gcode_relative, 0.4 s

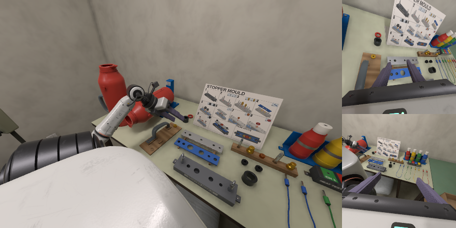R 164 -332 458, 71 46 -53, 52 -85 -4, 128. L 435 446 174, 69 -21 -69, 25 -83 50, 55. Base. Head 54 35. Camera 122 71 546, 48 66 -57, 81 -59 0

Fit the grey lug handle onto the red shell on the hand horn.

T2 G91 G1 X-37.9 Y36.9 Z-20.5 A12.6 B7.0 C-1.8 S55.1
